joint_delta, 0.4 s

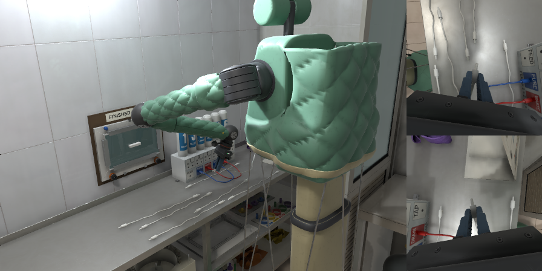R joints 59 63 -98 123 -141 87 -42, 553 -376 133, 16 -38 -91, -92 -39 0, 12. L joints 72 17 -114 113 -119 95 -1, 519 -17 132, 11 39 -92, 97 -26 0, 12. Torso joints 925. Base. Camera -764 1078 880, 75 -59 -31, -63 -78 -4

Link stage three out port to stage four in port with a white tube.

R525476485491468454348488 L540487470487458454338488 B500500500
